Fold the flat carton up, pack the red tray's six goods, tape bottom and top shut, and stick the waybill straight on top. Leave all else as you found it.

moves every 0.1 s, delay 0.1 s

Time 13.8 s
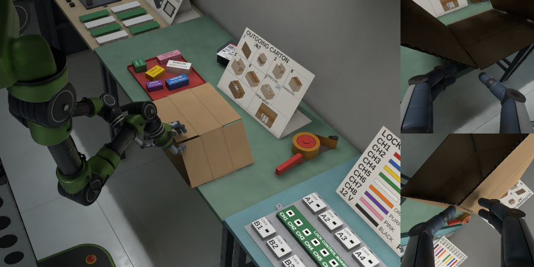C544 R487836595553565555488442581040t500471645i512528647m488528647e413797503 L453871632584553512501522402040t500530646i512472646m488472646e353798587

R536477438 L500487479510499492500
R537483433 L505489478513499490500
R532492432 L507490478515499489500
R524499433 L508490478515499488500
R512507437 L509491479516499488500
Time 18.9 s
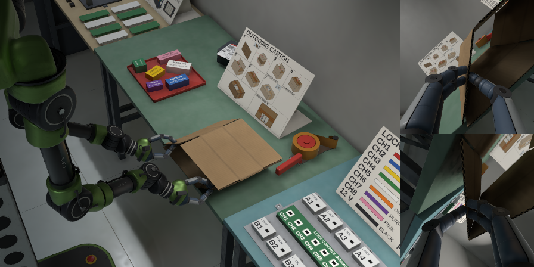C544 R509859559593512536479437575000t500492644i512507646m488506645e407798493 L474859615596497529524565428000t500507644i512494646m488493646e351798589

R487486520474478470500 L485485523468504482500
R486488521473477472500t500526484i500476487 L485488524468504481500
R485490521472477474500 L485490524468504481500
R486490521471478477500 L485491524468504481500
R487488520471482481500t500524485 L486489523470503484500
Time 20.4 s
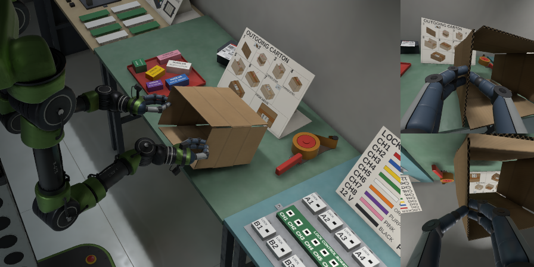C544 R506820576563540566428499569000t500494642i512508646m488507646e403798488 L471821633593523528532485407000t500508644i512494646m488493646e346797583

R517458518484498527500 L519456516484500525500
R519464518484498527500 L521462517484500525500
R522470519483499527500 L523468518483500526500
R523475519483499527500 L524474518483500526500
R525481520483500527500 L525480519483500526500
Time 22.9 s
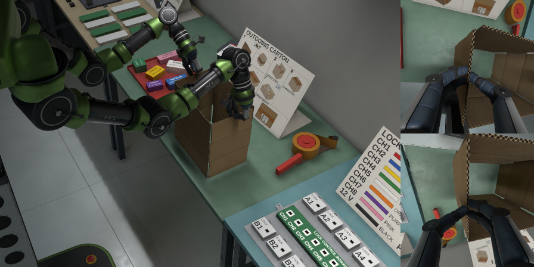C544 R532806596488596523442474577000t500494643i512508646m488506646e463761541 L497806653530595490554474420000t500508644i512494646m488493646e402779623

R497502499500502500500 L499502499500503499500
R496504498500505499500 L499505500500505498500
R495505498500507498500 L498507500499507498500
R495506498500508498500 L498508500499508498500
R496506499t500520490i500472483 L498508500
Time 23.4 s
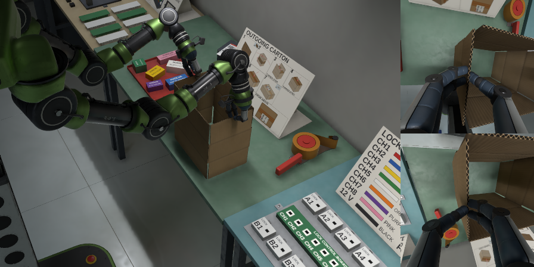C544 R531808595491597524446475581000t500494643i512508646m488507646e462762540 L497809653531594488548473417000t500508644i512494646m488493646e402778624

R497507499 L499508499
R498506499 L499506499
hold
hold
hold
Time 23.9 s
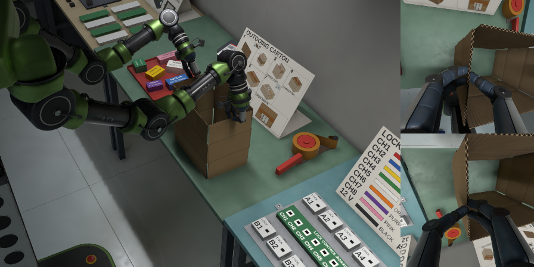C544 R531809596492597524448475582000t500494643i512508646m488507646e461763540 L496810654532594487546473415000t500508644i512494646m488493646e402778625

Rt500515493i500478487m500481489 L501503498500500500500t500478488i500517492m500519491
Rt500505498i500492497m500493497 Lt500492497i500506498m500507498
Rt500499500i500501500m500501500 L500503498t500501500i500499500m500499500
Rt500498500i500502500m500502500 Lt500502500i500498500m500498500
Rt500496501i500502500m500502500 Lt500502499i500496500m500496500
Rt500496500i500503499m500503499 Lt500503499i500495500m500496500
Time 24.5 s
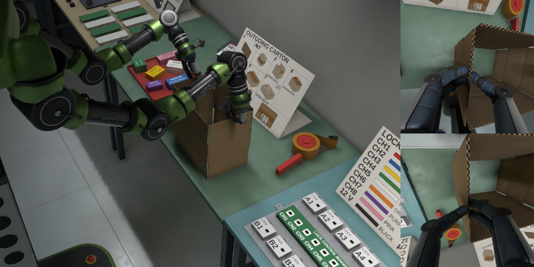C544 R531810596492597524448475582002t500491643i512511647m488510646e461763540 L497811653532594487546473415003t500511645i512492646m488491646e402778625

Rt500484502i500513500m500514500 Lt500513500i500486500m500487500
Rt500476502i500521500m500522500 Lt500520501i500479501m500480501
Rt500471502i500526500m500527501 Lt500526501i500474501m500474501
Rt500471501i500528500m500528500 Lt500527500i500472500m500472500
Rt500472500i500528500m500528500 Lt500528500i500471500m500472500
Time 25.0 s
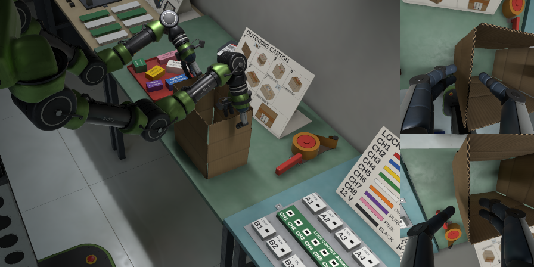C544 R531810596492597524448475582060t500460646i512537647m488537647e461763540 L497811653532594487546473415057t500538646i512464647m488464647e402778624

Rt500475500i500526500m500526500 Lt500528500i500471500m500472500
Rt500485500 Lt500528500i500472500m500472500
Lt500518500i500484500m500483500
Lt500510499i500489499m500489499
hold
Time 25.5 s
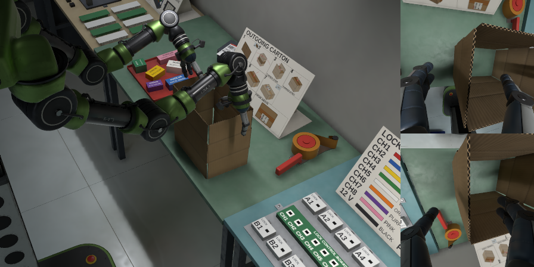C544 R531810596492597524448475582109t500436646i512563647m488562647e461763540 L497811653532594487546473415126t500574646i512428647m488428647e402778624

hold
Lm500499500
L500498499
R499494498 L499493499
R500487498 L499486500
R500477497 L498477500
R501470496 L497471502
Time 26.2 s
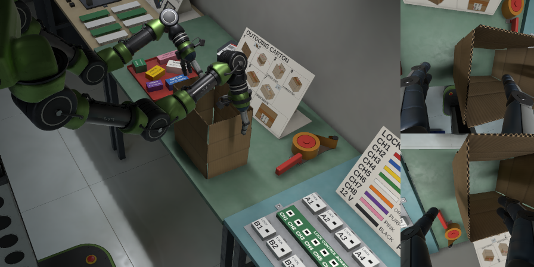C544 R531807595492597524448475582109t500436646i512563647m488563647e461763540 L497808654532594487546473415126t500575645i512426646m488426647e403778625

R504470492501499499500 L494471508501500501500
R509474488503497498500 L490475515502500502500
R514484481504495497500 L484485525503500502500
R518493476506494496500 L480496532504500503500
R520502473507493496500 L477506536505499503500
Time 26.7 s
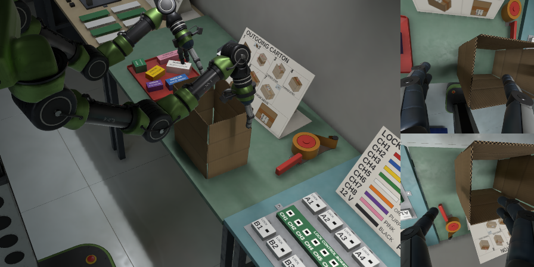C544 R536798589494596528443473578109t500436646i512563647m488563647e463764537 L492800663529595491546477414126t500575645i512426646m488426647e403775629

R521508472507493496500 L477512538505499503500
R521511472507493496500 L477514537505499503500
R520513473506494496500 L478514536505499503500
R517511477506495496500 L481513531504499503500
R513509482504496497500 L485510524504500502500
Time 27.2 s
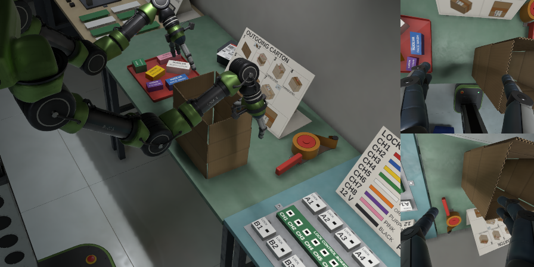C544 R544802580495593536435470570109t500436646i512563647m488563647e464769528 L484805677526597496548484414126t500575645i512426646m488426647e401774634

R508505488503497497500 L490506515
hold
L497500501
hold
hold
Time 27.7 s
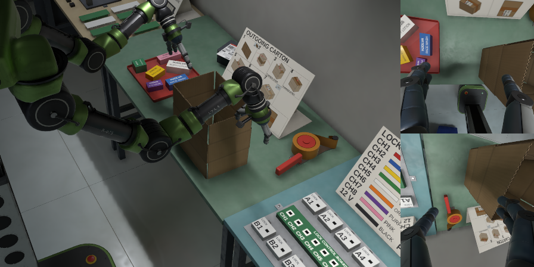C544 R546804577497593538433470568109t500436646i512563647m488563647e463770526 L481807681525597499548486413126t500575645i512426646m488426647e400774636

hold
hold
hold
R498498498 L499499498
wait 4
R508499489500496501500 L497493484503496493500
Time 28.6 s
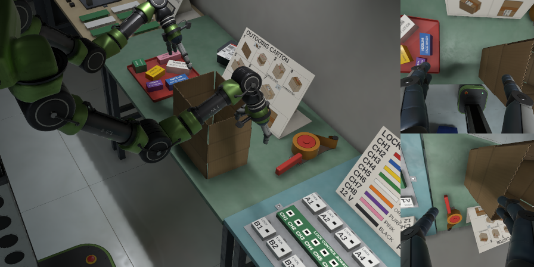C544 R546804577497593538433470568109t500436646i512563647m488563647e463771525 L481807681525597499548486413126t500575645i512426646m488426647e400774636

R517499479500493501500 L493487468506491486500
R525499469500489501500 L490482449507487480500
R527499463500488500500 L488479436505486479500
R527499463500488500500 L487483429503487482500
R526499466500489499500 L487489428501489488500
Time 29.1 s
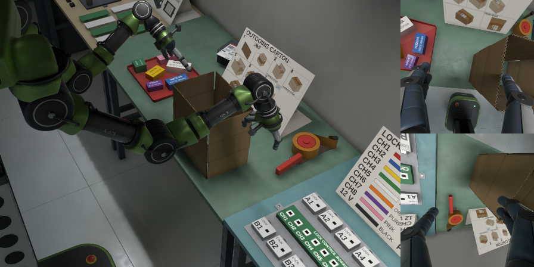C544 R554803566491593537425469558109t500436646i512563647m488563647e469767521 L478801662545588511558480421126t500575645i512426646m488426647e384790616

R523500471500490499500 L488499435500492495500
R519499476500492499500 L489505445500494501500
R511499484 L492506464
R505499492
L497501493
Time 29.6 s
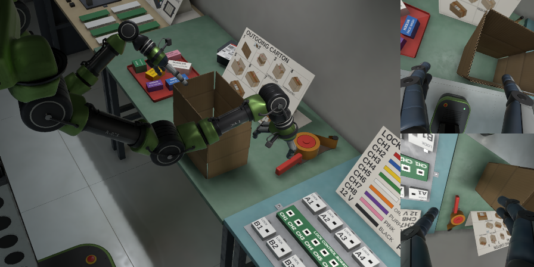C544 R561804557487593536419470550109t500436646i512563647m488563647e474764517 L475802642546587516564480426126t500575645i512426646m488426647e374795603

hold
L498500499500500500500
hold
hold
B500503499
L499499500 B501511495
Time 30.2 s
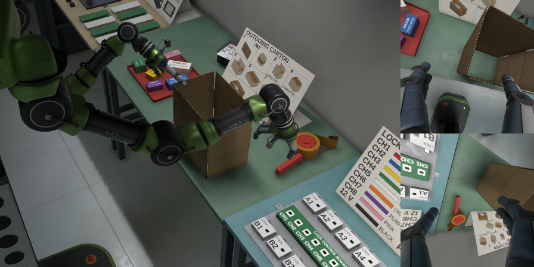C544 R561804557487593536419470550109t500436646i512563647m488563647e474764517 L474802642546587516564480426126t500575645i512426646m488426647e373795603

B503522489
B505534483
B506544479
B507552475
R498498502 B507558472
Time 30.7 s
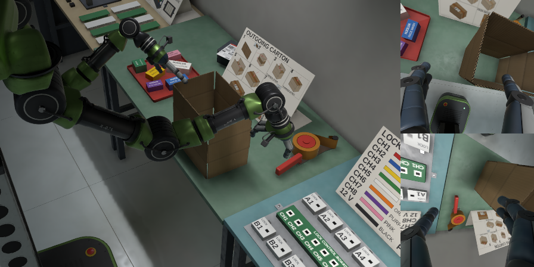C544 R557804561489593536422470554109t500436646i512563647m488563647e467764528 L475802651547587513560480422126t500575645i512426646m488426647e372795620

B508562470
B509563469
B509562469
B508559471
B507553474
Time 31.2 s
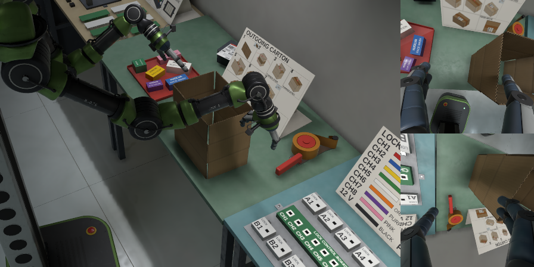C544 R549804571494593537428470563109t500436646i512563647m488563647e455764548 L477802670548587507550480416126t500575645i512426646m488426647e372795651

B506546478
B504536483
B503525488
B501514493
hold
